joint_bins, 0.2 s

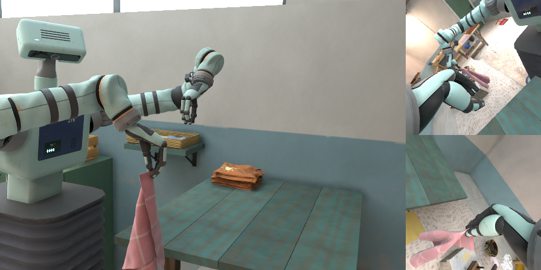R joints 84 70 -55 111 102 -88 69, 524 -175 1099, 0 0 -100, 94 34 0, 0, tips 12 35 106, 18 45 106, 3 41 107. L joints 91 59 -47 88 155 -106 -4, 478 126 1183, 0 -1 -100, 7 100 -1, 19, tips 13 -23 105, 18 -55 105, 3 -55 105. Torso joints 247. Base. Camera 944 -900 1324, -38 91 -16, 92 39 3

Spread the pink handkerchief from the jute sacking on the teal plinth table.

128 128 128 128 128 128 128 0 128 128 128 128 128 128 128 128 128 128 128 128 128 128 128 128 60 128 128 128 128 128 128 128 128 128 128 128 128 128
